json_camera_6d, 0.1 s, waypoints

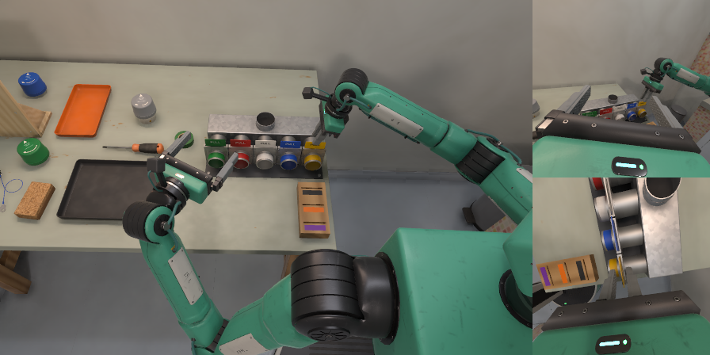R 150 -119 1041, -30 52 80, 0 -84 54, 19. L -124 -64 763, 45 -70 56, 89 41 -20, 110. Base. Camera 947, 4 -54 -84
{"right": {"position": [0.150, -0.119, 1.041], "rotation": [-0.954, -0.166, -0.250, 0.005, -0.841, 0.542], "gripper": 0.019}, "left": {"position": [-0.124, -0.064, 0.763], "rotation": [0.090, -0.584, -0.807, 0.889, 0.413, -0.200], "gripper": 0.110}, "base": [0.000, 0.000, 0.000]}

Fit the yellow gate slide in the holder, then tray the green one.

{"right": {"position": [0.150, -0.106, 1.062], "rotation": [-0.952, -0.171, -0.255, 0.006, -0.840, 0.542], "gripper": 0.014}, "left": {"position": [-0.123, -0.064, 0.763], "rotation": [0.091, -0.583, -0.807, 0.889, 0.413, -0.199], "gripper": 0.110}, "base": [0.000, 0.000, 0.000]}
